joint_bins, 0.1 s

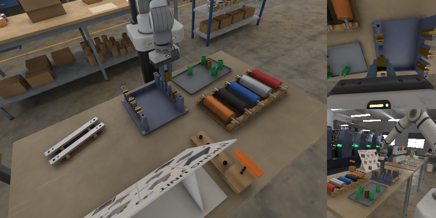R joints 10 37 94 0 49 -20, 626 -97 135, -1 0 -100, 19 -98 0, 22. Torso joints 568. Base. Camera 1176 -272 552, -66 17 -73, 35 93 -9

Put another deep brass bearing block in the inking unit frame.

128 130 128 128 126 128 1 128 128 128 128
